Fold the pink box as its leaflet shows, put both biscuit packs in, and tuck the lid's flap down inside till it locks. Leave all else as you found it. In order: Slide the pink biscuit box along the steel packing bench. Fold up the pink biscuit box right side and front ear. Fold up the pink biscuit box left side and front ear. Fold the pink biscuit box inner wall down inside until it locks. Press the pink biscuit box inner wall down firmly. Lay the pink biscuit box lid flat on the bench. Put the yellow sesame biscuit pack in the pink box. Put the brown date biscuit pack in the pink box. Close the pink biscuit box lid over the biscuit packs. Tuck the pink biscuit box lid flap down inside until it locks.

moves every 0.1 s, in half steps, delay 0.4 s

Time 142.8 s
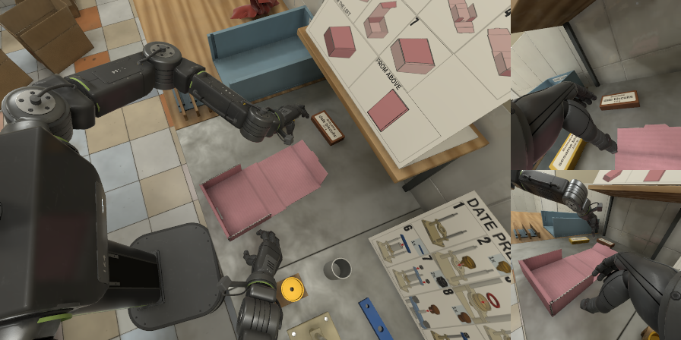C567 R496677272465583543561486578044t513511605i518568606m504567605r490568602l477570592e478622167 L528679360537593502451521415078t513506605i518415605m503416605r489416602l477415587e435635379

L477496554488454501500e525426493
L477496554488454501500e522442490
L478496551488454501500e520454489
L478496549490454501500e519462487
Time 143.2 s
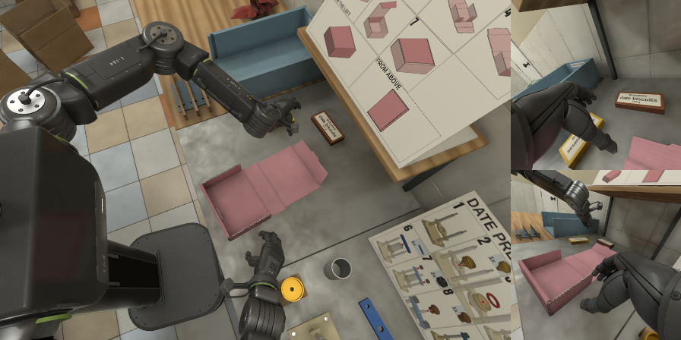C567 R496676272464583543561486578044t513511605i518568606m504567605r490568602l477570592e478621167 L525680368537593506475516404078t513506605i518415605m503416605r489416602l477415587e440622380

Re500506500 L479500547490456501500e517474487
L482510542490460501500e515486488
L487532528494472500500e520496482
L492548517496482501500e525508477
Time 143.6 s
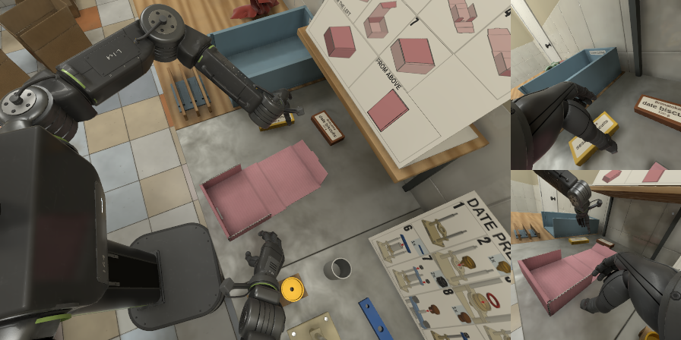C567 R496676272464583543561486578044t513511605i518568606m504567605r490568602l477570592e478621167 L522679377535593509502509400078t513506605i518415605m503416605r489416602l477415587e443611379

L494540508
hold
hold
L498500499
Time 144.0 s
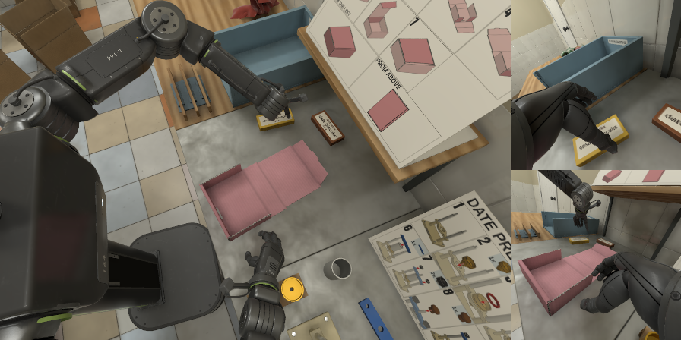C567 R496676272464583543561486578044t513511605i518568606m504567605r490568602l477570592e478621167 L519682384533594511523504403078t513506605i518415605m503416605r489416602l477415587e446608378

hold
hold
hold
hold
hold
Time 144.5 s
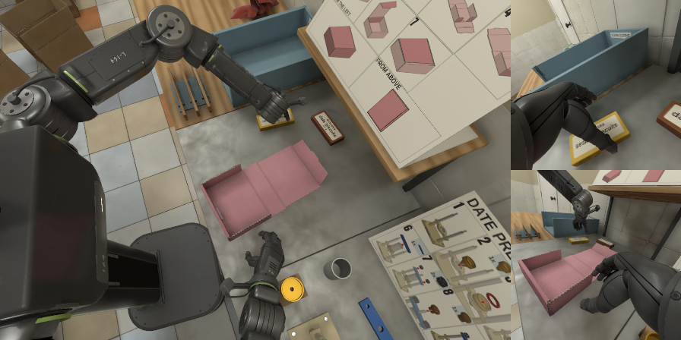C567 R496676272464583543561486578044t513511605i518568606m504567605r490568602l477570592e478621167 L518687384532594512525504403078t513506605i518415605m503416605r489416602l477415587e448609376

hold
L497522503
L496544507
L496560507
L497560505
L498556501
L498552499e515530479
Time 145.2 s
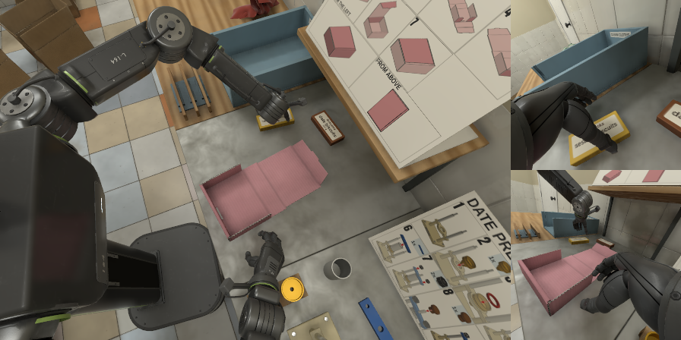C567 R496676272464583543561486578044t513511605i518568606m504567605r490568602l477570592e478621167 L519688385532594512525503403078t513506605i518415605m503416605r489416602l477415587e448609376

L498536499e510520485
hold
R498498501
hold
